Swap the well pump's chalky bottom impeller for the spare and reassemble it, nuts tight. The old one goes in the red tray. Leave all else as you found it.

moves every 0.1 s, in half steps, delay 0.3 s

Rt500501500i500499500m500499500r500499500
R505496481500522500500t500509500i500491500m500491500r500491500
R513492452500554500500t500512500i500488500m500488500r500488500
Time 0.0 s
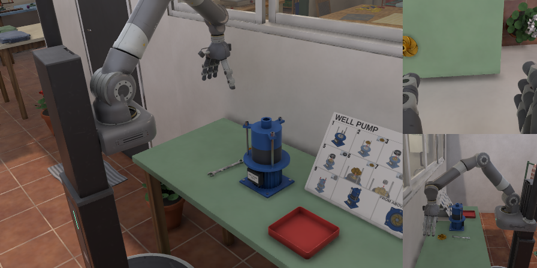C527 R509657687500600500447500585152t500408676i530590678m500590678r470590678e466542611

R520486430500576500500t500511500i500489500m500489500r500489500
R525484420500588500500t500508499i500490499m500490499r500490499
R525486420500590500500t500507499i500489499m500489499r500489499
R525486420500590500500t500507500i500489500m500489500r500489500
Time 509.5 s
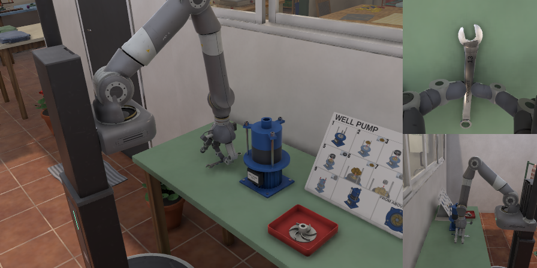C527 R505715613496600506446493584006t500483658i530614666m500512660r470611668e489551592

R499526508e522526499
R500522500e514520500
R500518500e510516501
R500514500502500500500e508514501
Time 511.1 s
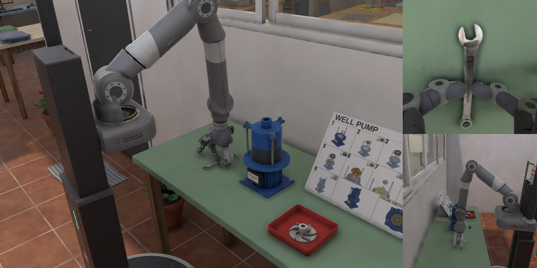C527 R503723618494599510446489584008t500482657i530614666m500513660r470611668e495558593

Rt500495501i500509493m500507500r500508493
Rt500496501r500506495
Ri500503497
Ri500502498
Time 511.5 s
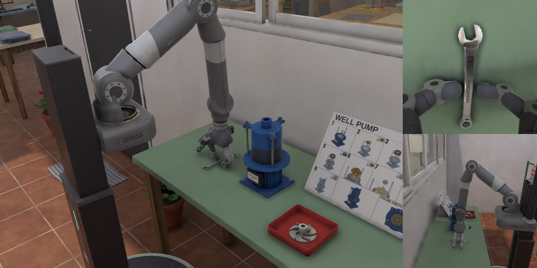C527 R503723618494599510446489584024t500475657i530621661m500522660r470617664e494558593

Rr500505496
Ri500504496r500504496
hold
R500484500500502500500
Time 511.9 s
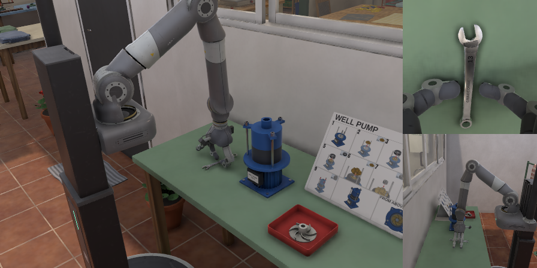C527 R503723618494599510446489584027t500474657i530622660m500524660r470622660e494558593

R500458500500508500500t500499502i500503497
R497446505498530500500t500501501r500501499
R492456513498564500500t500501500
R488474526498584498500i500503497
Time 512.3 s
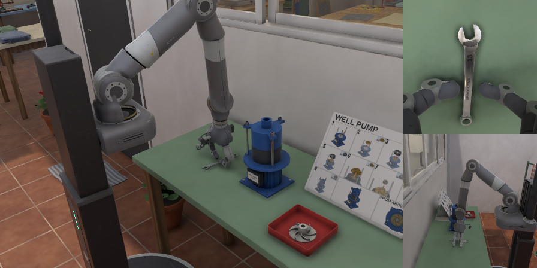C527 R503719618495599510448489585027t500473658i530621660m500524660r470624657e492554592

R484486533496590501500t500501499
R483490535496590501500
R483494535496590501500i500503497
R483498537496590501500
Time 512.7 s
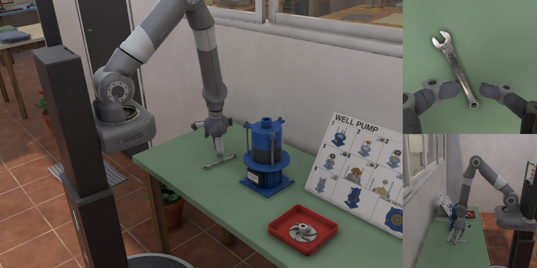C527 R501712623500600509504491600027t500474658i530620661m500524660r470625657e482548600

R486498540498590500500
R499498533498590502500i500503497
R516498516498590502500
R528500500498590502500i500503497
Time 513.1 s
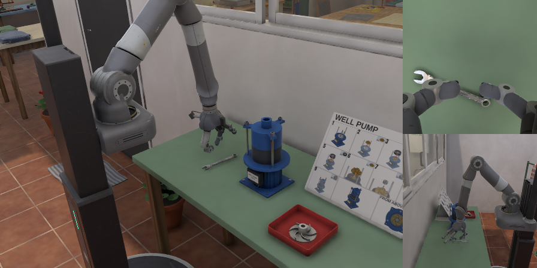C527 R497711631505600505568493573026t500474658i530619662m500524660r470625657e470547615

R533500489498588502500i500507494e463524550
R534500481499590504500e472526542
R533500477501590504500e483526535
R533500475500590502500
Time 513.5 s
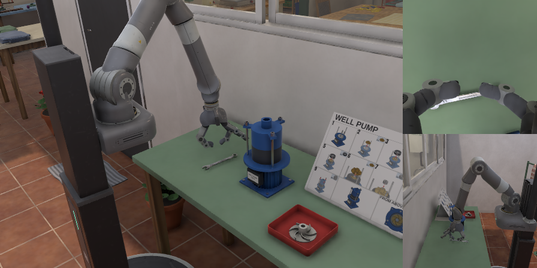C527 R502711631504600500599496512026t500474658i530618663m500524660r470625657e460551627

R533502477500588502500
R529508480502584502500
R525516480502580502500
R518516485502558500500
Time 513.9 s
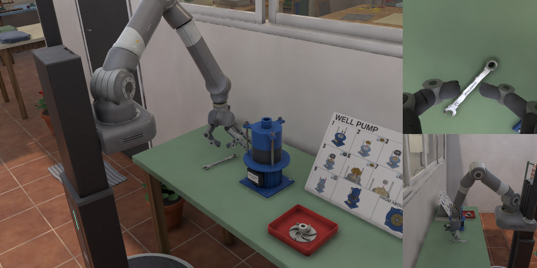C527 R510711627501600499584499446026t500474658i530625657m500524660r470625657e457558635

R509508495500524500500
R502500500500504500500
hold
hold
